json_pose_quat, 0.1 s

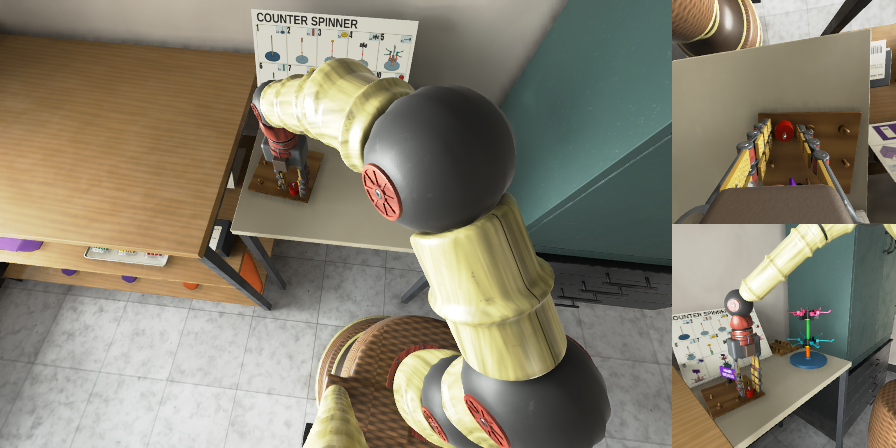R 431 424 37, 0 0 -100, -3 100 0, 41. Base. Camera 34 211 731, 41 10 -91, 24 -97 0
{"arm": {"position": [0.431, 0.424, 0.037], "rotation": [0.001, 0.016, -1.000, 0.001], "gripper": 0.041}, "base": [0.000, 0.000, 0.000]}

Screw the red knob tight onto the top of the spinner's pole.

{"arm": {"position": [0.431, 0.425, 0.035], "rotation": [0.000, 0.015, -1.000, 0.000]}}
